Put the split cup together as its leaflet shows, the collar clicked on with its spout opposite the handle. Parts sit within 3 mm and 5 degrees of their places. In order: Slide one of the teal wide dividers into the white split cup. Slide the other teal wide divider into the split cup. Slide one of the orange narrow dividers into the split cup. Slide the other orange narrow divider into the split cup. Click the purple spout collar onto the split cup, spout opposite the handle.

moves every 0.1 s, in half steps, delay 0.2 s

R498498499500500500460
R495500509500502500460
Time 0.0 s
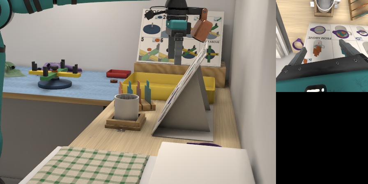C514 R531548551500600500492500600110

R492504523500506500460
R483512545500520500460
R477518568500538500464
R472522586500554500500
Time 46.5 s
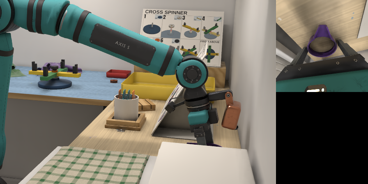C514 R553604496525596492529500596091

R498498501500500500490
R498498499500500500490
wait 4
R499482502
R495462503500498500500
R482432505501494498500
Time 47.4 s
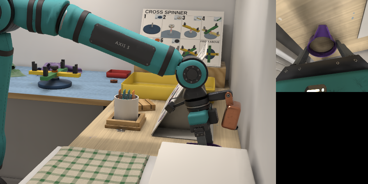C514 R553604495525596492529500596088

R462414510501486498500
R446416514500474500500
R437434518500464500500
R434454519500458500500
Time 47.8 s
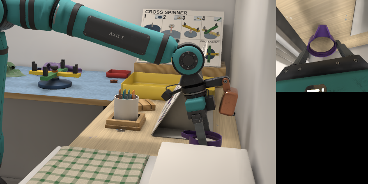C514 R549592497526596494524500597088

R433464518500456500500
R431466518500456500500
R431466518500456500500
R431466518500454500500
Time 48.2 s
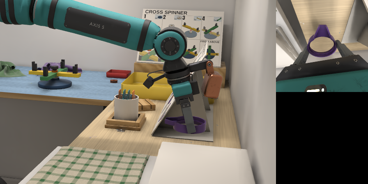C514 R539585499527596499502500600088

R430468520499454502500
R431468524501454502500
R432470529501456502500
R435472534502456501500
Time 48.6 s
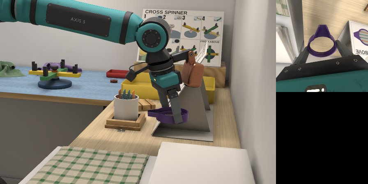C514 R526579503526596507471501596088

R437472539500456500500
R440474545500456500500
R444476553500454500500
R448480558502454501500
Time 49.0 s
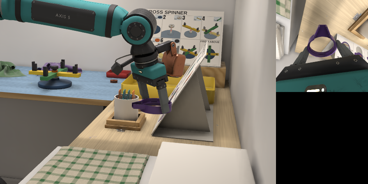C514 R515574509523596514446501584088

R454482562502454501500
R459484565502456501500
R464488569500456500500
R467490572499456502500
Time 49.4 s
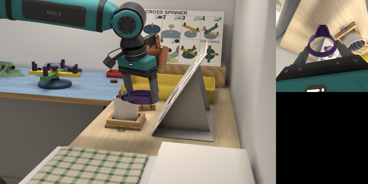C514 R507571518519596519427501568088

R473492573499456502500
R477494575502454501500
R481496576502454501500
R481498576502456501500
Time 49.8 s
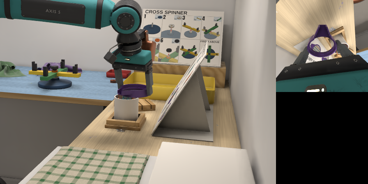C514 R501569530513597523411501546088

R481498576502456501500
R480498578502456501500
R480500579502456501500
R480514578500466500500
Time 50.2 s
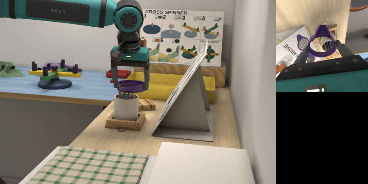C514 R497569545505596526401501517088

R484530570500478500500
R488538549
R493534525
R496520505502500501500
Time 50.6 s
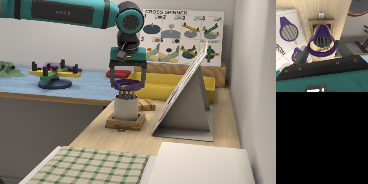C514 R494572558500597526400501497088

hold
hold
hold
hold
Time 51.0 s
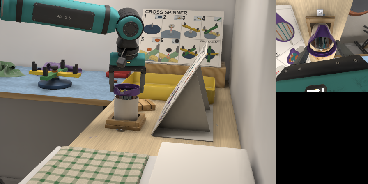C514 R494576560499596527400500497088

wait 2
R498502501
R498508501
R498512501500502500500
R498512499
R498510499
R498510499
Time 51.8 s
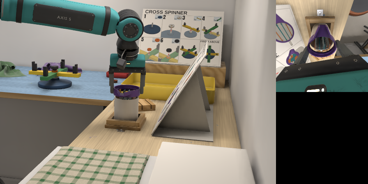C514 R494577560499596527400500497088

R498508499
R498506499
hold
hold
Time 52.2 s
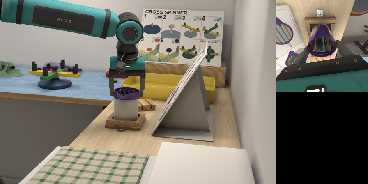C514 R494580560499596527400500498088

hold
R498504499
R498508499
R498512499
R498512499
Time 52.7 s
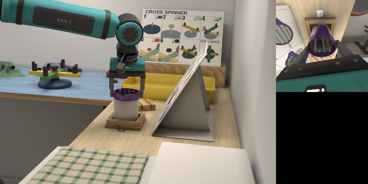C514 R494580560499596527400500497088

R498516499
R498518499
R498520499
R498520501
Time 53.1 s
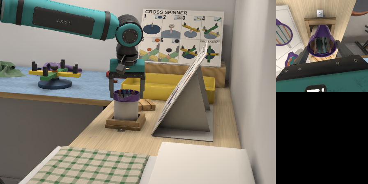C514 R494581560500596527400500497088

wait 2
R498516501
R498510501
R498504501
R498498501
R498494501
R498492499
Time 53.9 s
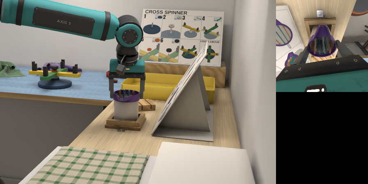C514 R494581560500596527400500497088

R498492499
hold
hold
hold
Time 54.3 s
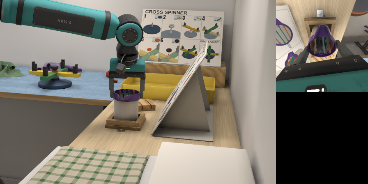C514 R494581560499596527400500497088

R498502499
R498506499500500500522
R498506499
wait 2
R498496499
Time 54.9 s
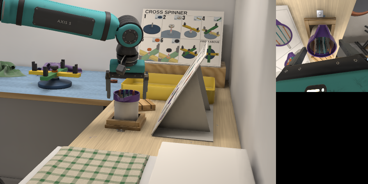C514 R494582560499596527400500497108

R498484499
R498468499
R499444498494500498500
R499426496486500498500
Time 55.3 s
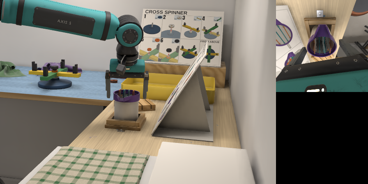C514 R494581560499596527400500498110

R500414494475500499500
R498416491467500499500
R498428491467500499500
R498438493471500500500
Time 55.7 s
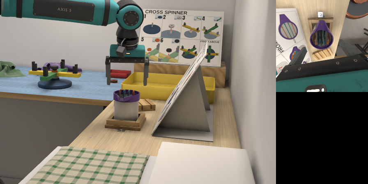C514 R494568559500598517400500498110

R497454495479500500500
R499466498487500501500
R499482498
R499490498498500499500
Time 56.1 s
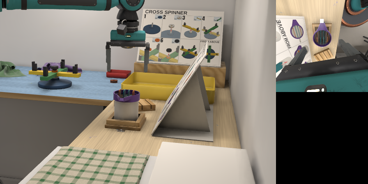C514 R494558558500600501400500497110

hold
hold
hold
hold
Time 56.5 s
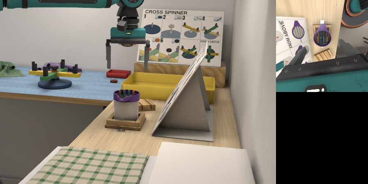C514 R494557558500600499400500497110

hold
hold
hold
hold
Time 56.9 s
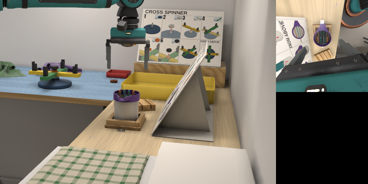C514 R494557558500600499400500497110

hold
hold
hold
hold
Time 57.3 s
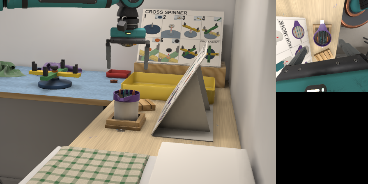C514 R494557558500600499400500497110

done
